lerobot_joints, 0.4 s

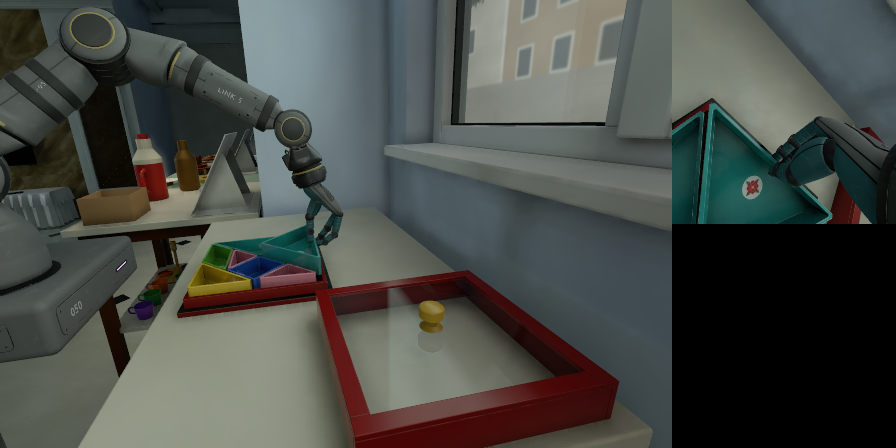R joints -33 44 -33 85 27 45 -3, 546 96 866, -39 2 -92, 92 -5 -39, 1, tips 12 31 104, 17 44 106, 3 45 105. Torso joints 526. Base. Camera 482 -536 1089, 16 94 -29, 98 -18 -5
{"j1.pos": -33.4, "j2.pos": 44.1, "j3.pos": -32.6, "j4.pos": 84.8, "j5.pos": 26.6, "j6.pos": 44.5, "j7.pos": -2.5, "grip.pos": 1, "thumb_x.pos": 12.3, "thumb_y.pos": 30.9, "thumb_z.pos": 104.5, "index_x.pos": 17.3, "index_y.pos": 43.9, "index_z.pos": 105.8, "middle_x.pos": 3.2, "middle_y.pos": 45.0, "middle_z.pos": 104.6, "t1.pos": 525.9, "forward.pos": 0.0, "left.pos": 0.0, "turn_left.pos": 0.0}

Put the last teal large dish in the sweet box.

{"j1.pos": -33.5, "j2.pos": 44.2, "j3.pos": -32.0, "j4.pos": 86.4, "j5.pos": 26.9, "j6.pos": 43.0, "j7.pos": -2.8, "grip.pos": 0, "thumb_x.pos": 13.6, "thumb_y.pos": 42.7, "thumb_z.pos": 100.5, "index_x.pos": 17.5, "index_y.pos": 35.9, "index_z.pos": 102.7, "middle_x.pos": 3.4, "middle_y.pos": 42.2, "middle_z.pos": 103.4, "t1.pos": 526.0, "forward.pos": 0.0, "left.pos": -0.1, "turn_left.pos": 0.0}
